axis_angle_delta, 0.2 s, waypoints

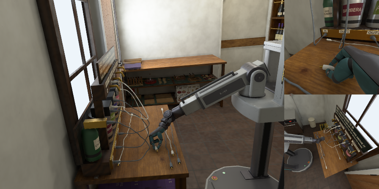R 667 96 22, 0 67 -75, 100 4 4, 0, tips 17 36 121, 16 61 122, 6 33 79, -8 29 72, -16 30 63. Base. Camera 710 1225 798, 1 -94 -34, -100 2 -8

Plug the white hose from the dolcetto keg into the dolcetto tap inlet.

position: -3.7 2.2 6.0; rotation: -0.55 0.32 -0.77 8.8; gripper: 0.1; thumb: -0.1 1.2 -0.3; index: 0.2 -1.0 -0.3; middle: 0.1 -0.2 -0.6; ring: 0.0 -0.2 -0.6; little: 0.0 0.0 -0.4
base: 0.0 0.0 0.0
